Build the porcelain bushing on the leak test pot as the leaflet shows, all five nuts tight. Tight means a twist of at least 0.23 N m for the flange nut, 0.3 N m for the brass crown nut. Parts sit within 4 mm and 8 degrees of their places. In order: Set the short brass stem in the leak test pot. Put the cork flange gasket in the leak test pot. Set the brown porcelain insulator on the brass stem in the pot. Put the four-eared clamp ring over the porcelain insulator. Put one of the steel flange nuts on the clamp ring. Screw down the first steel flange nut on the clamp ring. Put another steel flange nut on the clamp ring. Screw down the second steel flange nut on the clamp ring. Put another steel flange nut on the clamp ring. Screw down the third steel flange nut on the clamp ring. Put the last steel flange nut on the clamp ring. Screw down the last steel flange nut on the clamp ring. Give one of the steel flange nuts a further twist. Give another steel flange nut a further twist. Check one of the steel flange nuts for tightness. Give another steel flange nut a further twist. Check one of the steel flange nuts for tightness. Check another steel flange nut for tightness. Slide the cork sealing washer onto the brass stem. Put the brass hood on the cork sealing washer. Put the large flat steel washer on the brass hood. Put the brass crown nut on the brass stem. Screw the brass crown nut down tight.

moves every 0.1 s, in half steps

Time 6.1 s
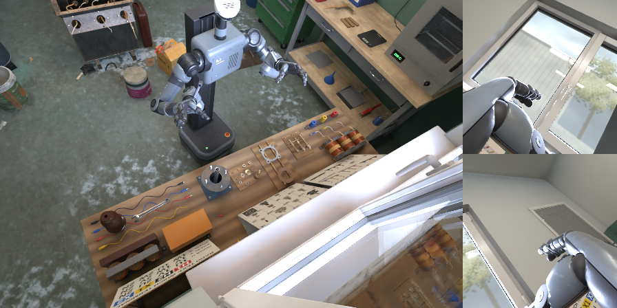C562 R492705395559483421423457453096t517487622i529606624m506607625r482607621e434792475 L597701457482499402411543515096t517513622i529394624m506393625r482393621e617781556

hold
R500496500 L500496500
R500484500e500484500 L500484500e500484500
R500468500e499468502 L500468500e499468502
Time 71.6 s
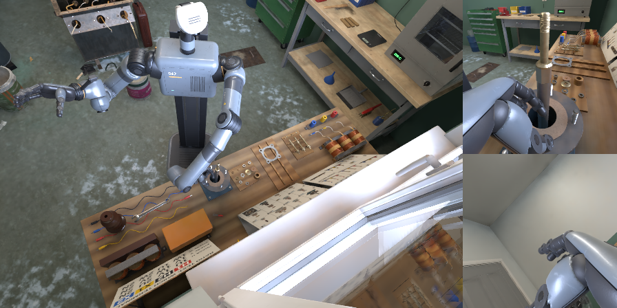C562 R366678375497483402410457510096t517487622i529606623m506607625r482607621e370766474 L511803367552582475459498409016t517475624i526429625m506456575r487460567e527717402

L498484492i500495501
L491468482i500497500
L482446470500502500500
L487432462i499505499
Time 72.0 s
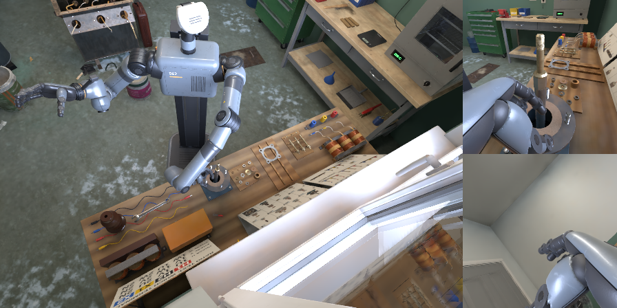C562 R367678375497483402410457510096t517487622i529606623m506607625r482607621e370766473 L509794362552582475458498409018t517475624i526426626m506456575r487460567e525714402

R497500500 L520434458498504499500i499506499
R499500502 L555442456500506497500
L577448456500508497500
L583450458498508499500
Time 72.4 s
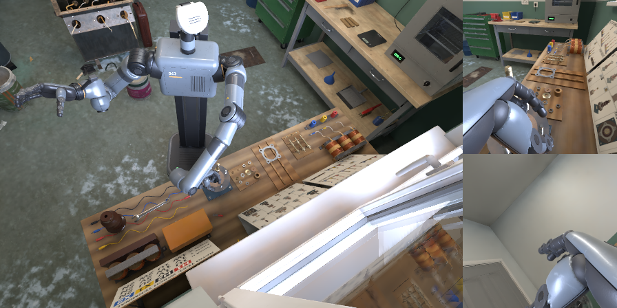C562 R367678375497483402410457510096t517487622i529606623m506607625r482607621e370766474 L521782352551581472454498411015t517475624i525432625m506456575r487460567e530706401

R503498500 L582450459498508499500
L581450464500506497500
L584450471500506497500
L588452486500508497500e552448517
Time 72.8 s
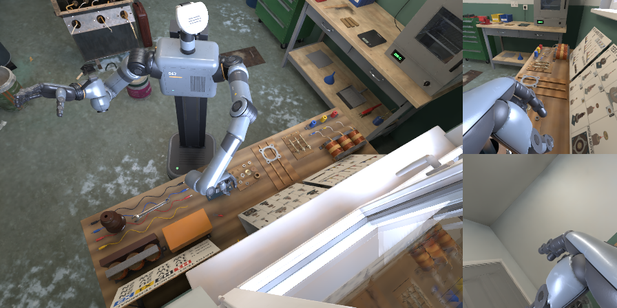C562 R366678375497483402410457510096t517487622i529606623m506607625r482607621e370766473 L539771345551580468449498414015t517475624i525432625m506456575r487460567e540697403

L592458508500508497500
L592464530499508497500
L585472549499508497500
L579478562499508497500
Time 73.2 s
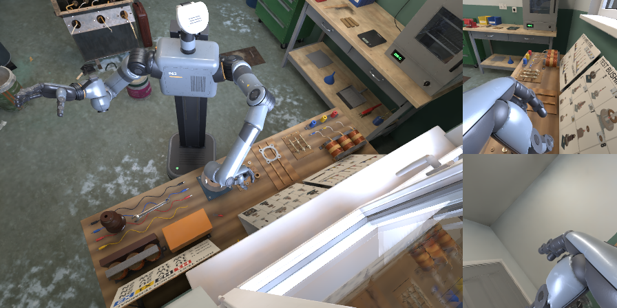C562 R367678375497483402410457510096t517487622i529606623m506607625r482607621e370766474 L558764352550579464443499418015t517475624i525432625m506456575r487460567e555685409

L573482570499506497500
L571484574501506498500
L572484575501506498500
L573484573500506497500
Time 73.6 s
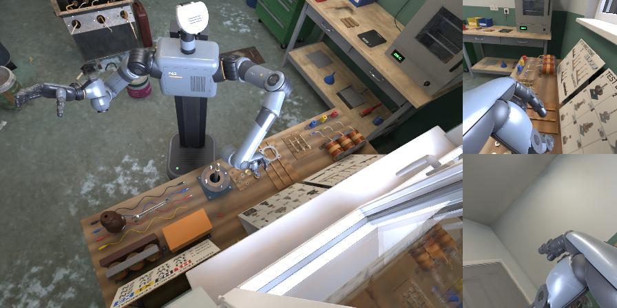C562 R367678375497483402410457510096t517487622i529606623m506607625r482607621e370766474 L574760368548578461438499421015t517475624i525432625m506456575r487460567e572676423

L572484572500504497500
L572484572501504498500e572498586
L572484572501506498500e575514599
L572486575500506497500e576530611
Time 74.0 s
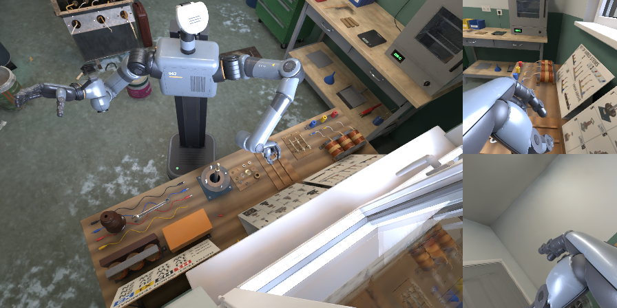C562 R367678375497483402410457510096t517487622i529606623m506607625r482607621e370766474 L590757384547578458434499425015t517475624i525432625m506456575r487460567e588675442

L572486575500506497500e569544621
L570486571500506497500e556554629
L567486568500504497500
L560486561500504497500
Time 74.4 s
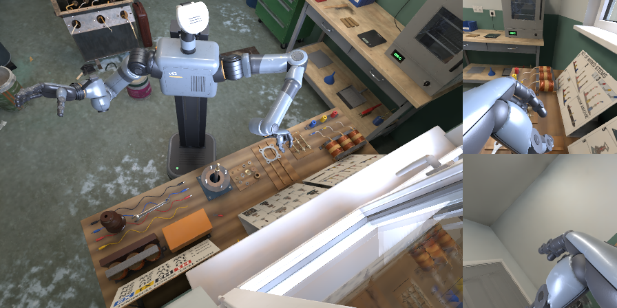C562 R367678375497483402411457510096t517487622i529606623m506607625r482607621e370766474 L605754399546577456431500428015t517475624i525432625m506456575r487460567e600686470

L546490546500504497500
L530494531
L512498514
R500502497
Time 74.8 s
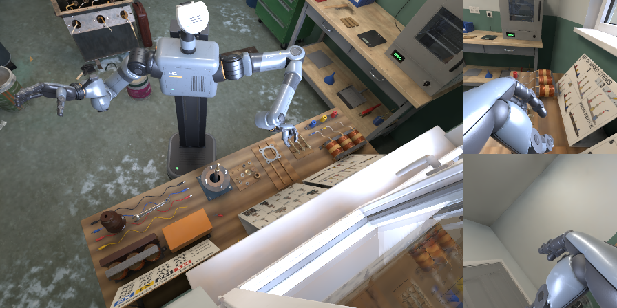C562 R367678376497483402410457510096t517487622i529606623m506607625r482607621e370766474 L610753405546576455430500429015t517475624i525432625m506456575r487460567e601693485

hold
hold
hold
Rr500497501
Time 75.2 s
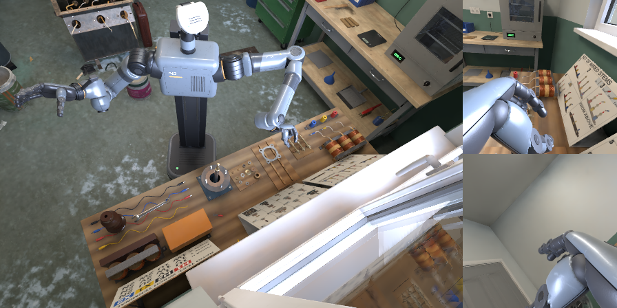C562 R367678375497483402410457510096t517487622i529606623m506607625r482607621e370766474 L610753404546576455430500429015t517475624i525432625m506456575r487460567e601693484

Rr502477499
Rr505443481
Rr504440456
Rr502461451
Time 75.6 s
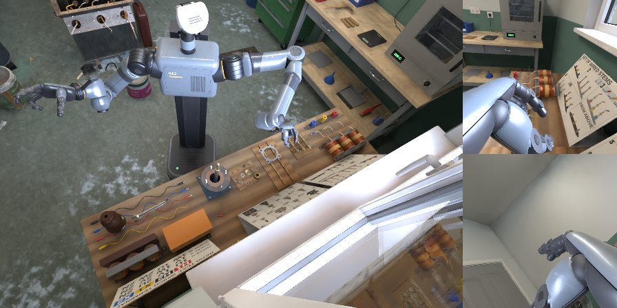C562 R367678375497483402410457510096t517487622i529606623m506607625r487544591e370766474 L610753404546576455430500429015t517475624i525432625m506456575r487460567e601693484

hold
hold
Rr500500494
Rr500501496
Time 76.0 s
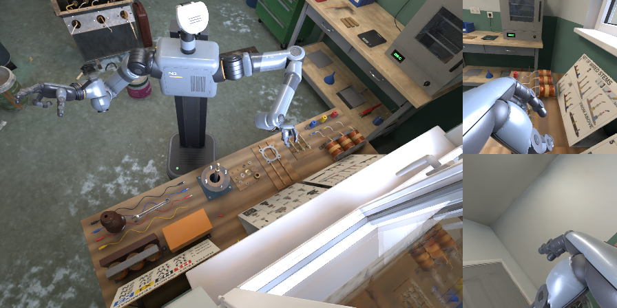C562 R367678375497483402410457510096t517487622i529606623m506607625r487540569e370766474 L610753404546576455430500429015t517475624i525432625m506456575r487460567e601693484

R501502496502500501500
R505506486504500505500
R513510475509500511500e501500488
R519516462513500516500e501500481
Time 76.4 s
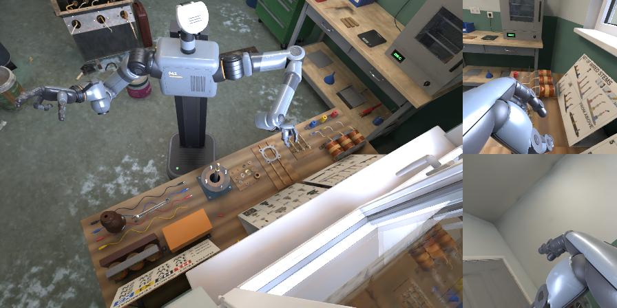C562 R368680371498487401413451508096t517487622i529606623m506607625r487540567e370765472 L610752404546576455430500429015t517475624i525432625m506456575r487460567e601693484

R525522449516500523500e500498476
R533528438519500528500e498496472 Le499494502
R542534429522500535500e498494467
R550542421526500543500e501492464
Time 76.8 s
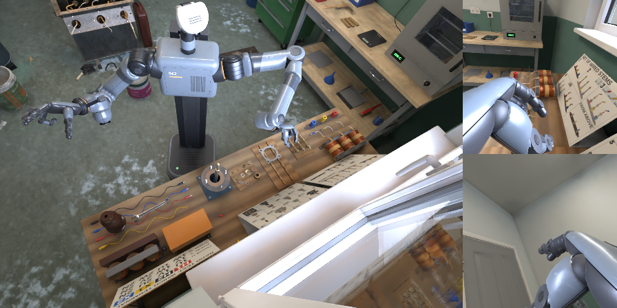C562 R377687357499502400427431499096t517487622i529606623m506607625r487540567e370765466 L610753404546576455430500429015t517475624i525432625m506456575r487460567e601692484

R561548413529500549500e500490458
R571556408530500558500e499488456
R580566407529498567500e500486454
R586574404531498575500e500482451
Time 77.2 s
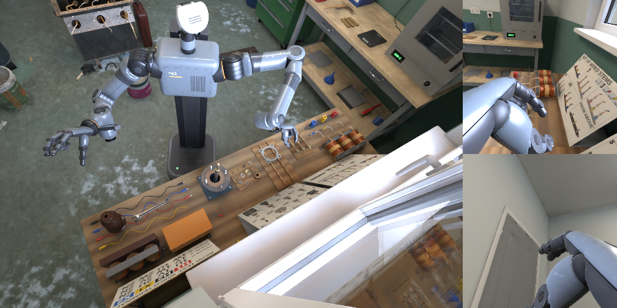C562 R392701337492523403465408481096t517487622i529606623m506607625r487540567e370762456 L610753404546576455430500429015t517475624i525432625m506456575r487460567e601692484

R592584406531498585500e501478447
R594592410527498594500e500474447
R592602413524496602500e501470447
R588610420523496611500e502466445
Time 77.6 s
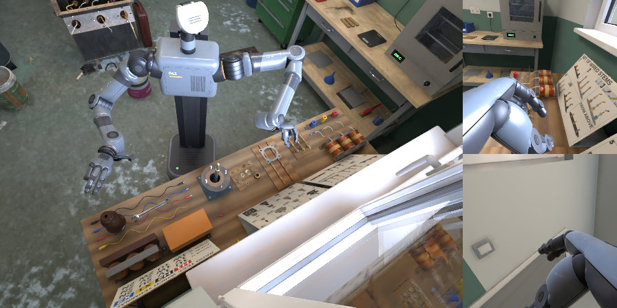C562 R412722318473528408534414463096t517487622i529606623m506607625r487540567e371757444 L610753404546576455430500429015t517475624i525432625m506456575r487460567e601692484

R577614427519494620500e501462447
R567596439508488635500e494450449
R561550462493476644500e484440460 L500498500
R550494491483464632500e473436479
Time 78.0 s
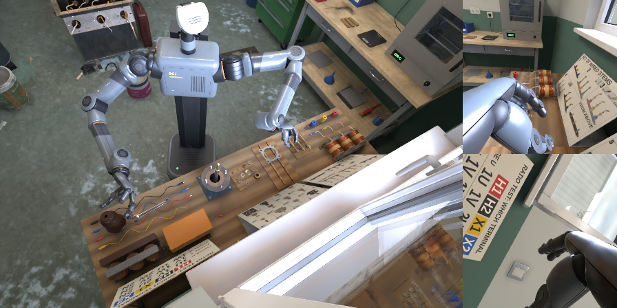C562 R426737307470495405594485471096t517487622i529606623m506607625r487540567e370747433 L610753404546576455430500429015t517475624i525432625m506456575r487460567e601692484

R537462516485462616500e467436494
R521458526485466609500e469440503
R502468528489472607500e471442507
R474488521495484609500e474444509
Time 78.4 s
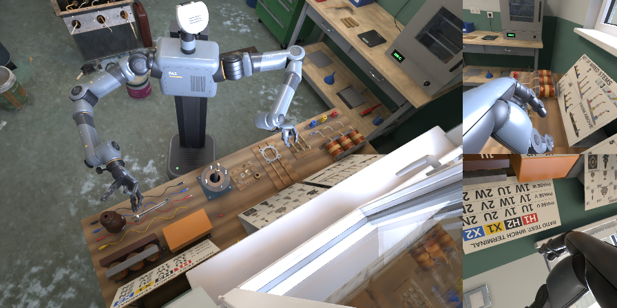C562 R430729312506475403579560490096t517487622i529606623m506607625r487540567e363734433 L610752404546576455430500429015t517475624i525432625m506456575r487460567e601692484

R455500515499490614500e478442507
R459528510504490620500e489442495 L500500500
R488562506510484612500e507448473
R523584506513478590500e516454463
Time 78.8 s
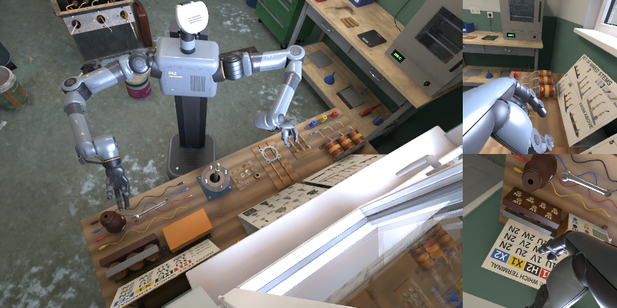C562 R425739315532495406508600497096t517487622i529606623m506607625r487540567e361722432 L610752405546576455430500429015t517475624i525432625m506456575r487460567e601692484

R537590506516476575500e525464457
R528584509515476569500e526464459
R512578514515476566500e525464464
R495568514513476565500e521464470
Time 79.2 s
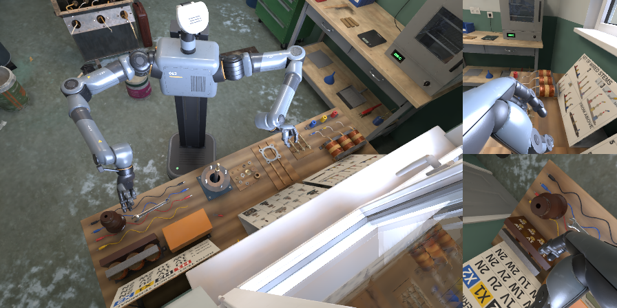C562 R430758317544525414457590504096t517487622i529606623m506607625r487540567e366714424 L610753404546576455430500429015t517475624i525432625m506456575r487460567e601692484

R484556513513478562500e522462472
R472548512513480562500e522462476 Le498498499
R464538509512482560500e522458479
R457528506512486557500e519466484
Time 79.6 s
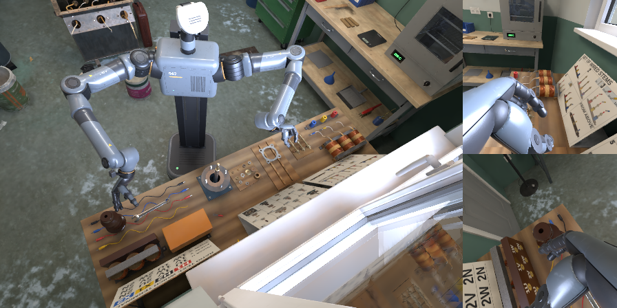C562 R423768320539552424421561502096t517487622i529606623m506607625r487540567e370705419 L610753404546576455430500429015t517475624i525432625m506456575r487460567e601692484

R452518506509488553500e516468487
R449514506510490548500e518466488 Le502508504
R448506505509492543500e517468490
R449500503509494540500e516472491
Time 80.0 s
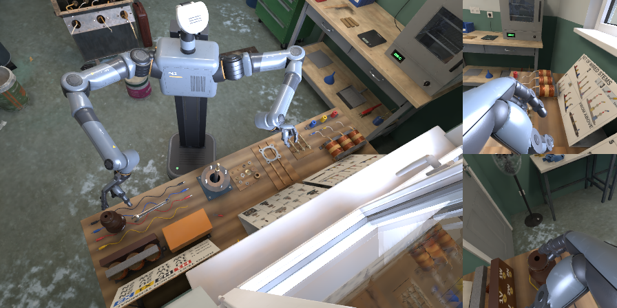C562 R411771321523568431405530498096t517487622i529606623m506607625r487540567e373698417 L610752404546576455430500429015t517475624i525432625m506456575r487460567e601692484

R452496503508496537500e515474493
R456492504507498532500e511480495
R462492503506498526500e509480497
R467492502504498522500
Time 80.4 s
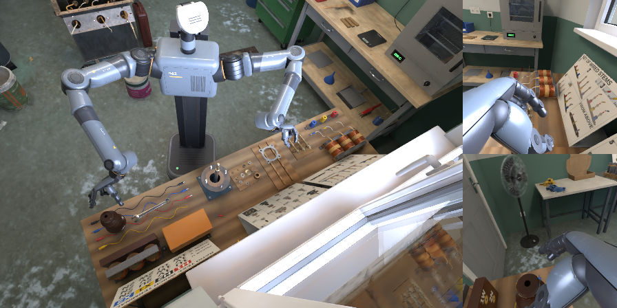C562 R401770322508575435400508496096t517487622i529606623m506607625r487540567e375693416 L610752404546576455430500429015t517475624i525432625m506456575r487460567e601692484

R474492502503500517500
R483496503502500511500
R493496500500500507500
R497498501501500503500
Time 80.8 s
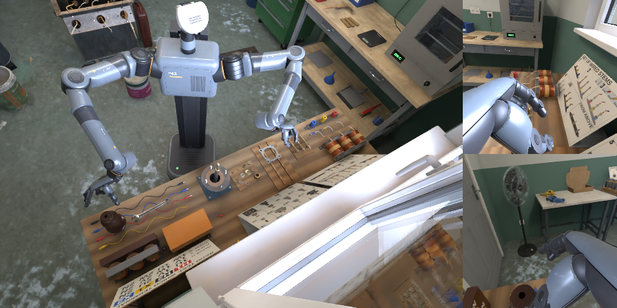C562 R398769322502576436400500496096t517487622i529606623m506607625r487540567e376692416 L610752404546576455430500429015t517475624i525432625m506456575r487460567e601692484

hold
R500500500
hold
R500502500t500503501i500498501m500497500
R500510500t500508502i499492501m500492500
R500518500t500512502i499489501m500488500
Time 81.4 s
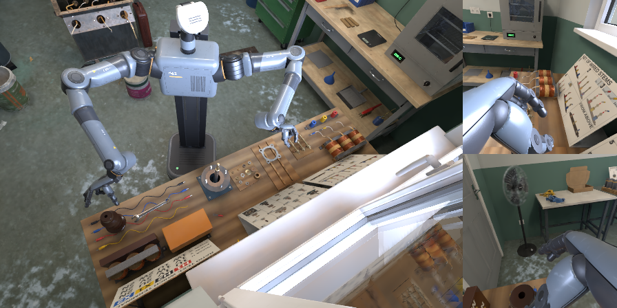C562 R397770322502577436400500496096t517490623i529603624m506604625r487540567e376692416 L610752404546576455430500429015t517475624i525432625m506456575r487460567e601692484

R500522500t500508501i499494500m500489500
R500522500t500504500i500496500m500495500
R499514502t500503499i500497500m500497500
Rt500508501i500494501m500496500r500500499
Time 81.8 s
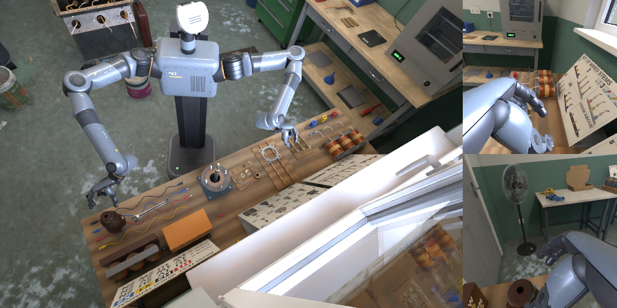C562 R397774322502577436400500496078t517499624i528594625m506594625r487540567e377694415 L610753404546576455430500429015t517475624i525432625m506456575r487460567e601692484

Rt500501500i500499500m500499500r500499500
Rr500499500
R501500498t500500499i500499499m500497500r500500501
R500510493t500503500i500496500m500495500
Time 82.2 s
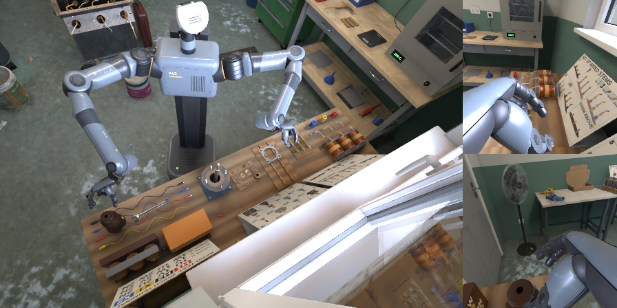C562 R397774322502577436400500496074t517501624i528592625m506592625r487540567e377694415 L610752404546576455430500429015t517475624i525432625m506456575r487460567e601692484

R502522487t500504500i500495500r500501500e515508486
R501530484t500504500i500497500m500498500
R500530483t500515500i499493500m500494499r500500497
R500532483t499500500i500499500m500499500r500499500
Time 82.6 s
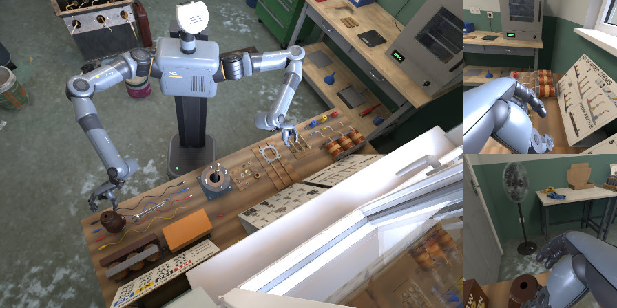C562 R398779319502577436400500496061t517508624i527587625m506586624r487541566e380697411 L610753404546576455430500429015t517475624i525432625m506456575r487460567e601692484

R503528482t500498500
R500524486r500500501
R502520487
R501518488m500501500
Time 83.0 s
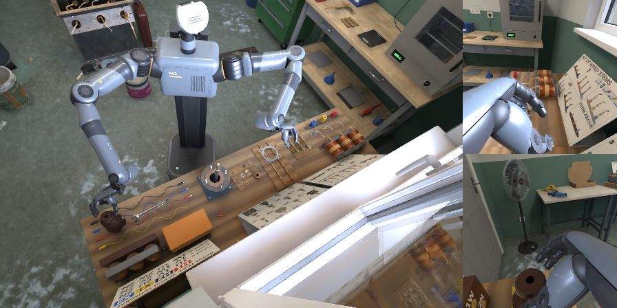C562 R398785315503577436400500496063t517507624i527587625m506586625r487540567e383701409 L610752404546576455430500429015t517475624i525432625m506456575r487460567e601692484

R501518488
R498516489
R500514490
hold
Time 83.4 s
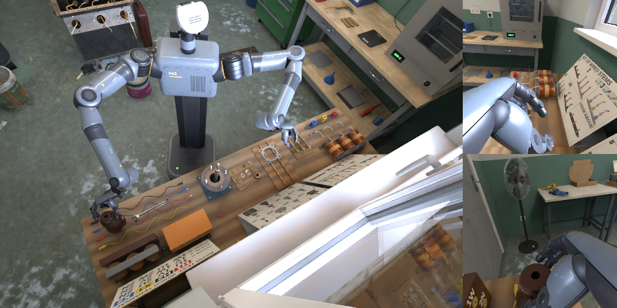C562 R398789313503577436400500496064t517506624i527587625m506587625r487540566e385704407 L610752404546576455430500429015t517475624i525432625m506456575r487460567e601692484

R501502498
R500500500
Rt500504500i500495500m500495500
hold
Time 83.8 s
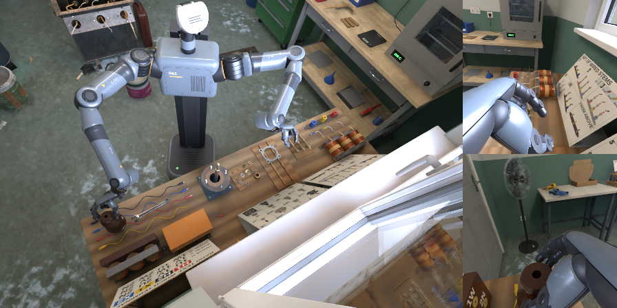C562 R398789312503577436400500496060t517508624i527584625m506585625r487540566e385705407 L610752404546576455430500429015t517475624i525432625m506456575r487460567e601692484

Ri500495500m500495500
Rt500504500i500495500m500495500
Ri500495500m500495500
Rt500504500i500495500m500495500
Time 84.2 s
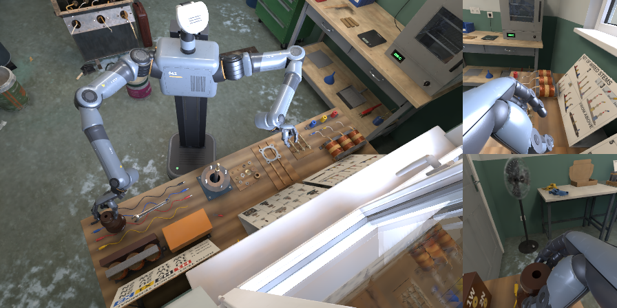C562 R398789312503577436400500496049t517512624i526578625m506579625r487540566e385705407 L610752404546576455430500429015t517475624i525432625m506456575r487460567e601692484

Rt500504500i500495500m500495500
Rt500504500i500495500m500495500
Rt500499500i500495500m500495500
Rt500501500i500499500m500499500
Rt501515498i500494499m500494498r500500499
Rt502531493i499487497m500488496r500500497
